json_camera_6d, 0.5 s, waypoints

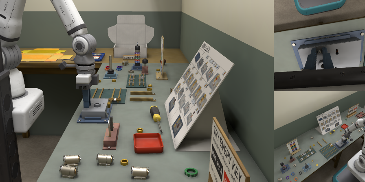R -187 48 1227, 0 96 29, 9 -29 95, 13. Base. Camera 452, 0 -96 -29
{"arm": {"position": [-0.187, 0.048, 1.227], "rotation": [-0.996, -0.025, 0.082, 0.085, -0.294, 0.952], "gripper": 0.013}, "base": [0.000, 0.000, 0.000]}

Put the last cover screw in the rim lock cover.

{"arm": {"position": [-0.163, 0.026, 1.186], "rotation": [-0.950, 0.092, -0.298, -0.312, -0.280, 0.908], "gripper": 0.017}, "base": [0.000, 0.000, 0.000]}
